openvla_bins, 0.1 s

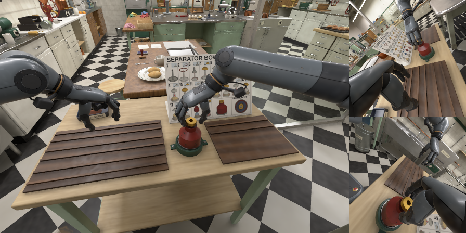R 63 15 545, 0 77 64, -100 5 -7, 44, tips 17 17 124, 26 77 125, 6 77 125, -15 77 121. L -225 14 491, 1 76 64, -75 43 -50, 58, tips 17 -9 124, 27 -84 125, 6 -84 125, -13 -40 66. Base. Head 3 40. Camera 495, 0 -77 -64

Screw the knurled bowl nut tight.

128 128 128 126 98 104 117 128 128 128 128 128 128 128 128 128 128 128 128 128 128 128 128 128 128 155 128 128 128 128 128 128 128 128 128 128 128 128 128 128 128 128 128
